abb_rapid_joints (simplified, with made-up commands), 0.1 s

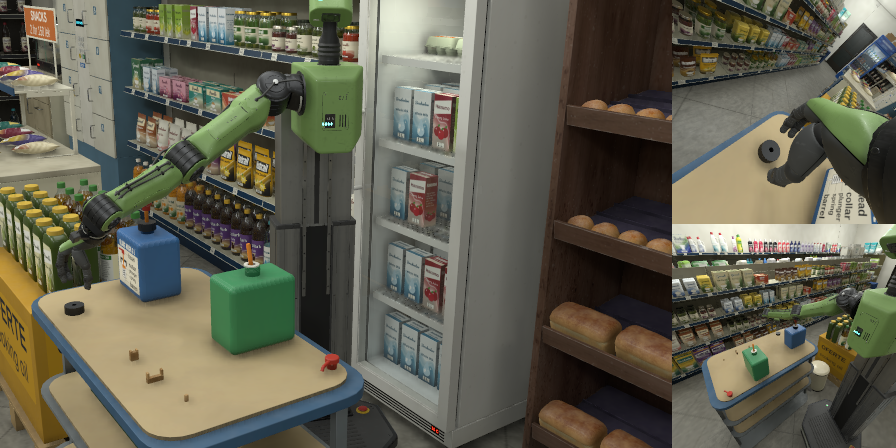R joints 38 51 27 -88 99, 330 -712 105, -5 2 -100, -77 -64 2, 62, tips 15 8 124, 23 85 126, 6 86 125, -10 40 66. Torso joints 846. Base. Camera 2187 -602 801, -92 27 -29, 28 96 2
MoveAbsJ [38.4,50.6,26.7,-88.3,98.7], v10, fine, tool0;
g_MoveTo 62.0;
Set_thumb [15.1,8.4,124.2];
Set_index [23.4,85.3,125.6];
Set_middle [6.0,85.6,125.0];
Set_ring [-10.2,40.4,65.9];
Set_torso [846.3];
Set_base [0.0,0.0,0.0];

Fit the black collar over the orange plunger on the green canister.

MoveAbsJ [37.3,51.1,22.4,-84.6,102.4], v300, fine, tool0;
g_MoveTo 62.5;
Set_thumb [15.1,7.8,124.1];
Set_index [23.5,85.7,125.6];
Set_middle [6.8,85.4,125.0];
Set_ring [-10.2,40.4,66.6];
